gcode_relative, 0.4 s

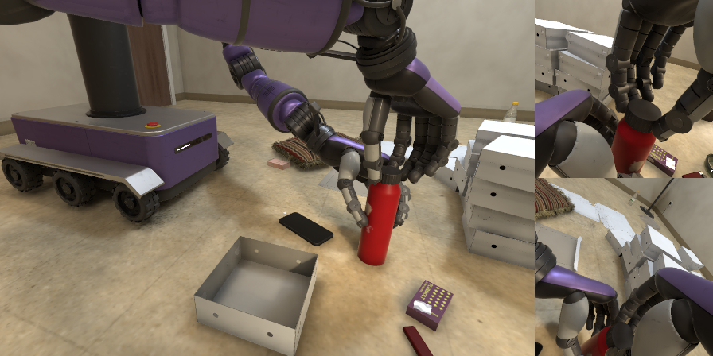R 963 -157 244, 1 -1 -100, 63 78 -1, 44, tips 27 46 217, 37 117 220, 6 116 219, -22 109 213, -49 113 191. L 965 -156 122, 31 -67 -67, -91 -42 0, 59, tips 28 -39 217, 37 -123 220, 7 -125 219, -21 -117 213, -48 -120 191. Camera 905 -770 466, -32 86 -40, 94 35 1

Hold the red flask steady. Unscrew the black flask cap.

T1 G91 G1 X0.1 Y-0.1 Z1.1 A-0.4 B0.4 C23.6 S29.1
T1 M100 (thumb) -3.4 -0.3 -0.2
T2 G91 G1 X0.1 Y0.0 Z0.0 A0.0 B0.0 C0.0 S43.7
